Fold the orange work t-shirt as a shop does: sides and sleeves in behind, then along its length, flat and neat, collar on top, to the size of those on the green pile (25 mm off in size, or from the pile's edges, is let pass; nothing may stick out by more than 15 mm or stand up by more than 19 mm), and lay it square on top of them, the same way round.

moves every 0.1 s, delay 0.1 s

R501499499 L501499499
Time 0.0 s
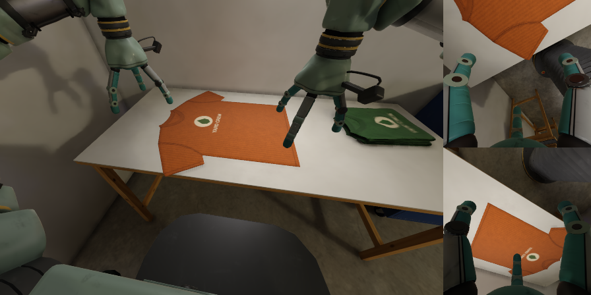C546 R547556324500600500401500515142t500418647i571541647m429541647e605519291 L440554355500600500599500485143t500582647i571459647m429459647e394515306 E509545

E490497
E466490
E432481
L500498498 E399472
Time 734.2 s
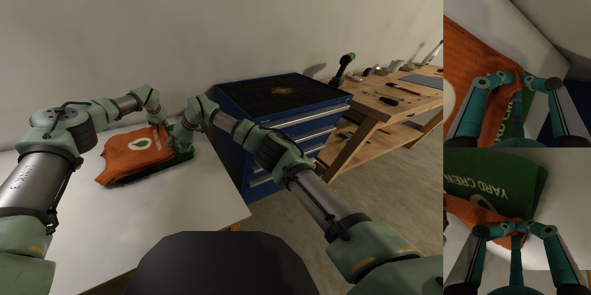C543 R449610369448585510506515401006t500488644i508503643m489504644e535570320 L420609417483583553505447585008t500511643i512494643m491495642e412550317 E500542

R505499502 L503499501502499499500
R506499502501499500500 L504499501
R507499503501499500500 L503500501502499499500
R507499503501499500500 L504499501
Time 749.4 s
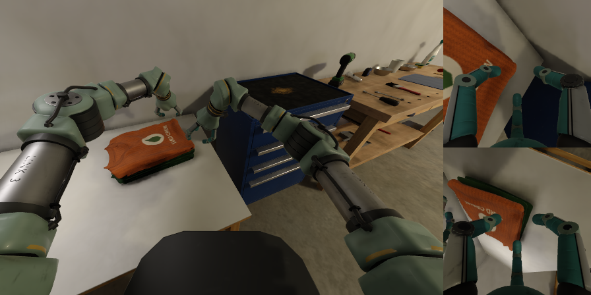C543 R473598376450585515513525404062t500461647i534519646m467519646e555563322 L434592420486580559491440579065t500541647i535480647m465480646e418542318 E500542

R506485479t500497500i503502500m497502500 L485483476498495494500t500504500i503498500m497498500
R506486478502498499500t500497500i503502500m497502500 L484485475498495494500i503498500m497498500
R506488477502497498500t500496500i504502500m497502500 L484486475498494494500t500503500i504498500m497498500
R506489477503497498500m497502500 L483486474498494494500t500503500m497498500
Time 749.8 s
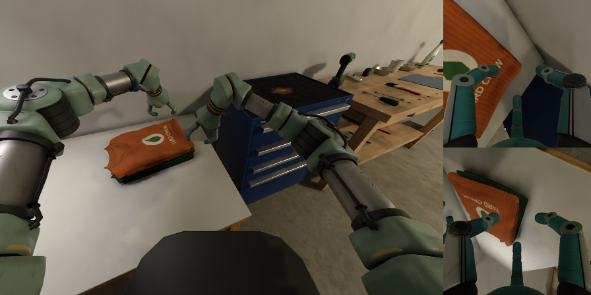C543 R475594369451586516516527405070t500457647i537522646m463521647e560562322 L429587413488582556482442580073t500545647i538478647m462478646e409537314 E500542

R505490476503497498500t500496500i503502500m497502500 L482487474498494495500t500504500i504498500m497498500
R505491475502497498500t500497500i503502500m497502500 L481489474498495495500m497499500
R504492476502497498500t500496500i503502500m496502500 L481490474498495495500t500504500i503498500m497498500
R503494477502497499500t500497500i503502500 L481492475498495495500i503499500m497498500
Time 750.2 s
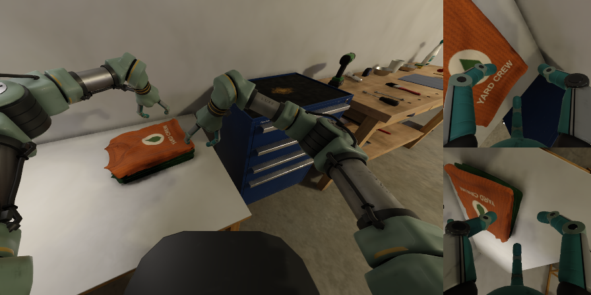C543 R476590362453586517520529406079t500452647i541524646m459523647e564560322 L423583405489584554473445579081t500548647i542476647m459476646e399534309 E500542

R503495478502497499500t500496500i503502500m497502500 L482494476498495496500t500504500i503498500m496498500
R503496479i503502500m497502500 L483495478499496496500i503498500
R503497481501498499500 L486497480499497497500
R503497487t500499500 L490497486499498498500
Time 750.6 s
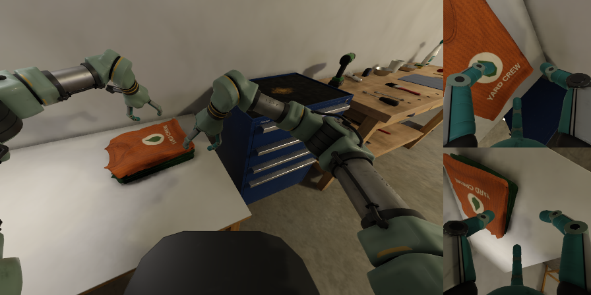C543 R477589355453587518523531408087t500448646i544526646m456526647e567560322 L417581397491585552466448579088t500552647i545474647m455474646e391532303 E500542

R502498492
L499498497
hold
hold
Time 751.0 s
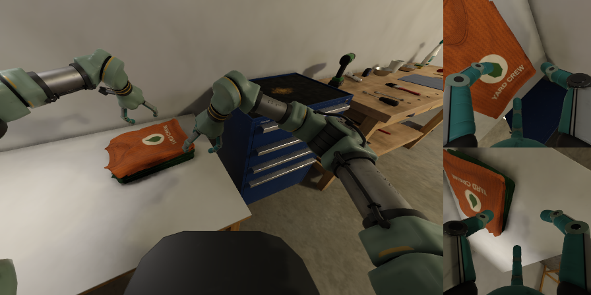C543 R477589352454587518524532408089t500447647i545526646m454526647e568559322 L414581394492586551464450579090t500553647i546473647m454474646e388532300 E500542

hold
hold
L501498500
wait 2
L501499499
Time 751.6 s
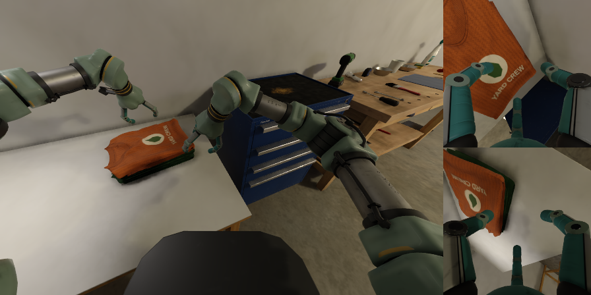C543 R477589352454587518524531408089t500447647i545526646m454526647e568559321 L414581395492586551464450579090t500553647i546473647m454474646e388532301 E500542

hold
hold
R500498496 L499498492
R500498493501500499500 L497497486
R499497489 L494496478500500499500
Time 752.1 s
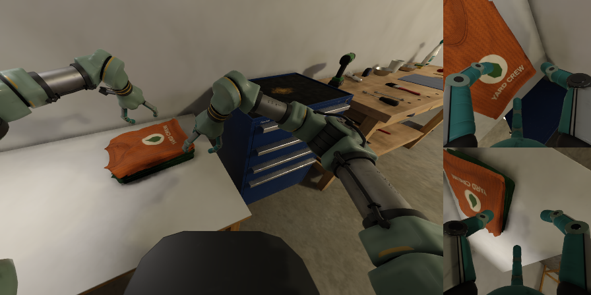C543 R477589352454587518524531408089t500447647i545526646m454526647e568559321 L414581394492586551464450579090t500553647i546473647m454474646e388532300 E500542

R499497487502500499500 L493496473
R499496486 L492497469499500499500
R499497485502501499500 L491497467
R499497484 L491496466
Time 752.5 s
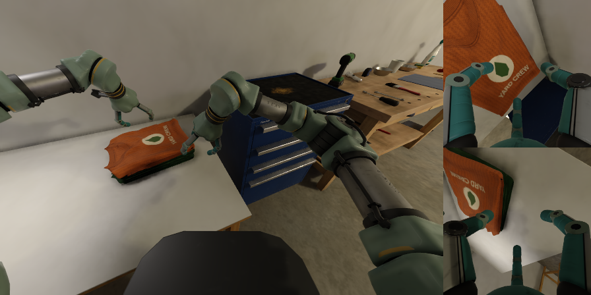C543 R477588349455587519524533409089t500447647i545526646m454526647e568559322 L411581387492586551464450579090t500553647i546473647m454474646e382532295 E500542

R499497482501501499500 L490496464499500500500
R498496482501501499500 L490496463499500500500
R498496482502501499500 L490496463
R498496482 L490496463
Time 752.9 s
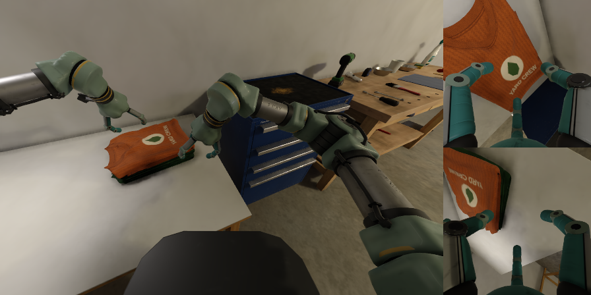C543 R476588344456587521524534409089t500447647i545526646m454526647e568558322 L408580376493586550464451579090t500553647i546473647m454474646e374532286 E500542

R499497483502500499500 L490496465499500500500
R499497484501500499500 L491497467
R499497485501500499500 L492497470498500499500
R499497487501501499500 L493497473
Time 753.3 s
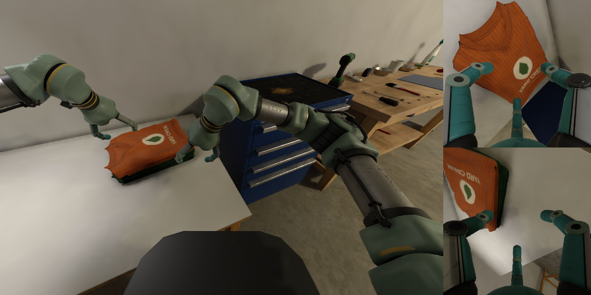C543 R475587338457587523524535409089t500447647i545526646m454526647e567556322 L404579364493587550464451579090t500553647i546473647m454474646e368533278 E500542

R499497489 L494497477e491500483
R500497492 L497497484
R500498495 L499498491
hold
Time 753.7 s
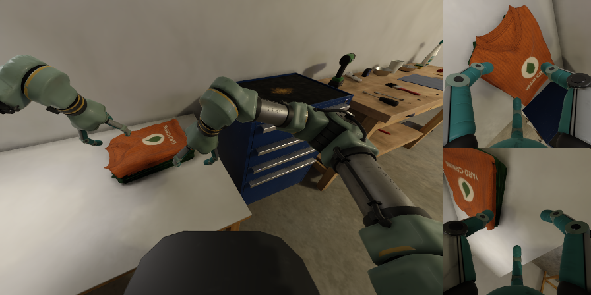C543 R475586335458588524523536410089t500447647i545526646m454526647e566555322 L402579357493587548463453580090t500553647i546473647m454474646e365534271 E500542

hold
hold
hold
L504502499499499500500m501500500
L506506500497498500500t500495500i494504500m507504500
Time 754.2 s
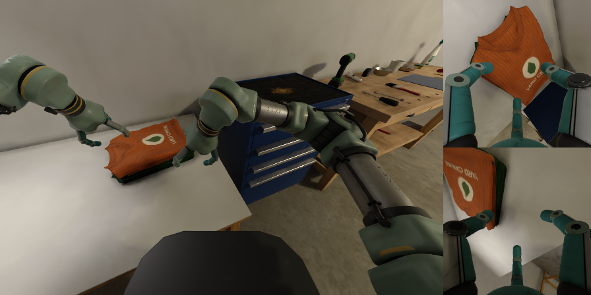C543 R475586335458588524523536409089t500447647i545526646m454526647e566555322 L402579356493587548463453580090t500553647i546473647m454474646e364534271 E500542

L509510500495498500500t500497500i497502500m503502500
L511512501494498499500t500495500i494504500m506504500
L512513501493497499500t500486498i484509497m516509497
L513514501493497499500t500495500i496502500m504502500
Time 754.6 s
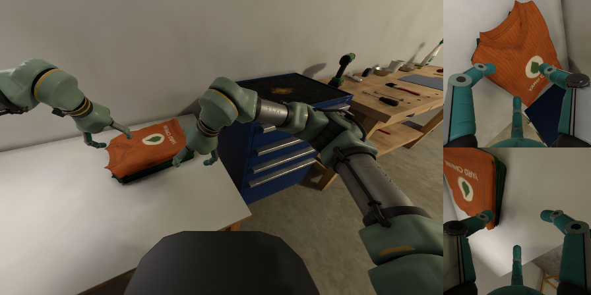C543 R475586335458588524523536409089t500447647i545526646m454526647e566555322 L404582356493590543461458582079t500548647i541476647m460477646e366533274 E500542

L513516500492497499500t500498500i497502500m503501500
L514517500492497499500t500501501
L514517501492496498500t500498500
L515517501492496498500t500496500i498501500m501501500
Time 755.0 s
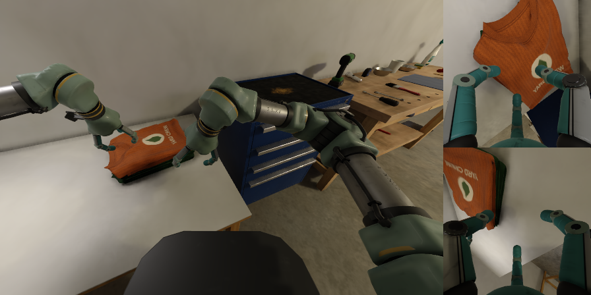C543 R475586335458588524523536409089t500447647i545526646m454526647e566555322 L408588357493594535457466584067t500543647i535480646m465480646e369533279 E500542

L514517501492496498500t500498500i496502500m503502500
L514517501492497499500t500493499i489506498m510506498
L514517501492497499500t500499500i498501500m501501500
L514516501492497499500t500491498i491505498m509505498
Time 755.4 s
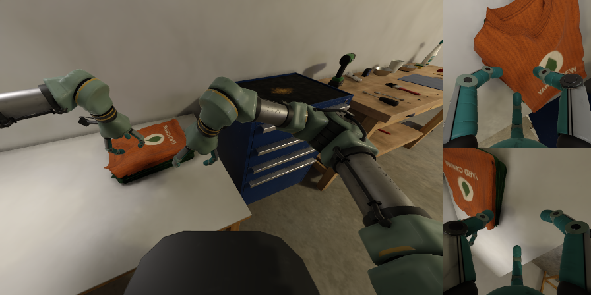C543 R475586334458588524523536409089t500447647i545526646m454526647e566555322 L413595357493596525453474585055t500537646i529483646m471483645e373534285 E500542

L513515501493497499500t500498500i500500501m500500501
L512514500493497499500t500497500i496502500m504502500
L510513500494497499500t500491498i488507496m512507497
L510511500495498499500t500500501i499500500m500500501
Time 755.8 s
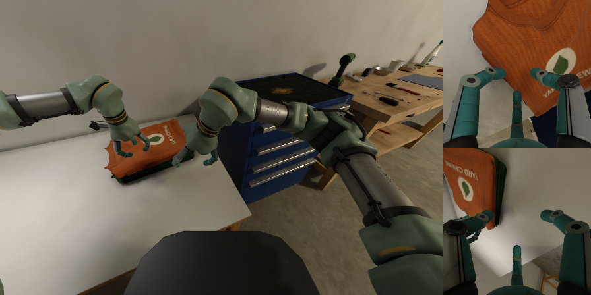C543 R475586334458588524523536409089t500447647i545526646m454526647e566555322 L416600357494598517450482585047t500534646i526485646m473485646e377535291 E500542

L507510500t500493499i492505498m508505498
L505510500t500502502i507496503m494497503
L503510499m495497502
L502511499
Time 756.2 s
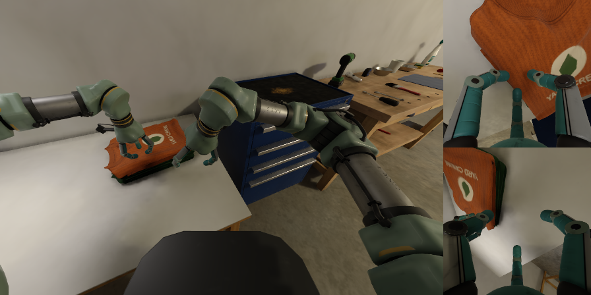C543 R475586334458588524523536409089t500447647i545526646m454526647e566555322 L418604358494599513449486585038t500529646i522487645m477487646e379537294 E500542

L502510499500500500500m497498500
L502510499
L502510499
L502510499
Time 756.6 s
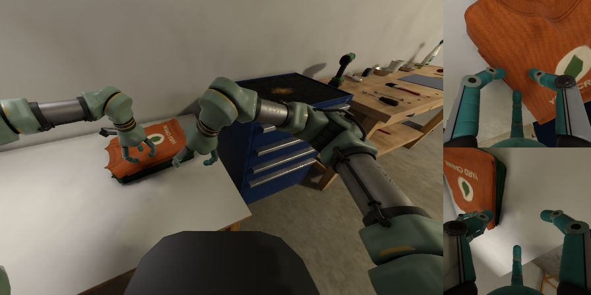C543 R475586334458588524523536410089t500447647i545526646m454526647e566555322 L419608358494599513449486585046t500531647i527485647m473484646e380539294 E500542

L502510499
L502510499
L502511499
L502511499
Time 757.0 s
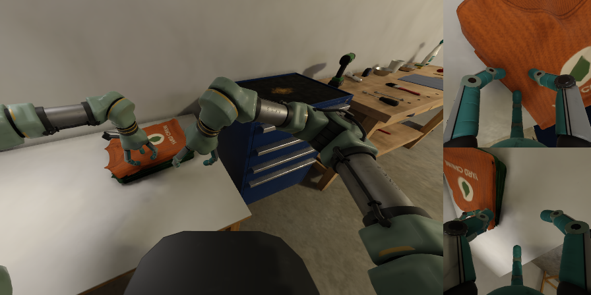C543 R475586334458588524523536409089t500447647i545526646m454526647e566555322 L419612358494599513449486585046t500531647i527484647m473484646e380541295 E500542

L502510500
L501510500
L501507499
hold
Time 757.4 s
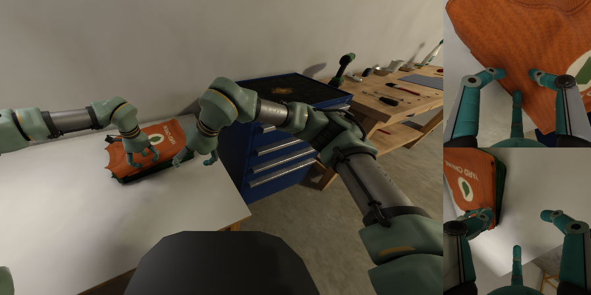C543 R475586334458588524523536410089t500447647i545526646m454526647e566555322 L420616358494599513449486585046t500531647i527485647m474485646e380543296 E500542

hold
Lm499499501
hold
Lm499499502
hold
Lm499498502
Li500498501
Lm498498501
hold
Lm497498501
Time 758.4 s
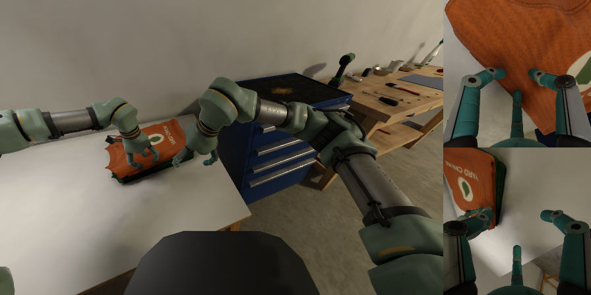C543 R474586335458588524523536410089t500447647i545526646m454526647e566555322 L420616358495599513449486585045t500531647i527485646m474485647e380544296 E500542

Li501498500m497497501
L500501499
L500497499
L500492499
L501488498
L501484498i501499501
L501483498
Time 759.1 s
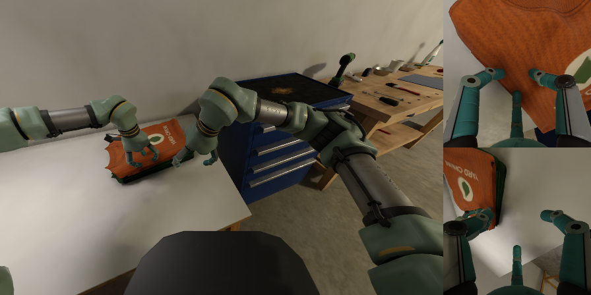C543 R474586334458588524523536409089t500447647i545526646m454526647e566555322 L420614358494599513449486585048t500531647i527483646m472483647e380543295 E500542

L501482499i500501500m500501499
L501483499m501502499
L501483499
L501483499m501501500
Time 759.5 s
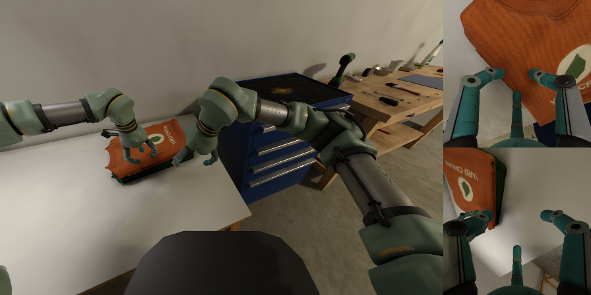C543 R475586334458588524523536410089t500447647i545526646m454526647e566555322 L420609358494599513449486585048t500531647i527484647m472484647e380540295 E500542

L501484499
L501488499
hold
hold
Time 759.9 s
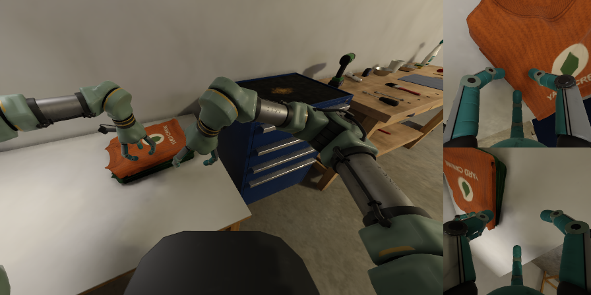C543 R475586334458588524523536409089t500447647i545526646m454526647e566555322 L420604358494599513449486585047t500531647i527484647m473485647e380538295 E500542

hold
hold
L505499502
L509499505
L513499508
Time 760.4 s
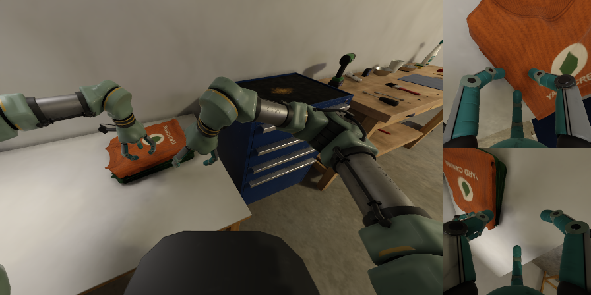C543 R475586334458588524523536409089t500447647i545526646m454526647e566555322 L420604358494599513449486585047t500531647i527484647m473485647e380537295 E500542

L515499509
L516500510
L516501510e517498515
L516501509e517500515
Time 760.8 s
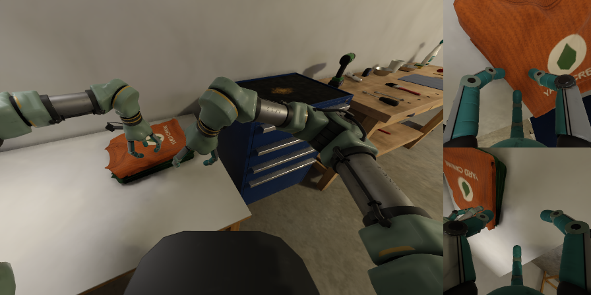C543 R475586334458588524523536409089t500447647i545526646m454526647e566555322 L424604362494599513449486585047t500531647i527484647m473485647e384537298 E500542

L515501509e516501514
L514502508e515503513
L513503508
L511504506
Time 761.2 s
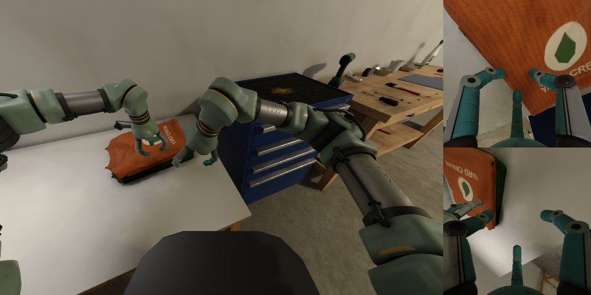C543 R474586334458588524523536409089t500447647i545526646m454526647e566555322 L429606365494599513449486585047t500531647i527484647m473485647e388537302 E500542

L510504505
L508505504
L507507503
L505510501
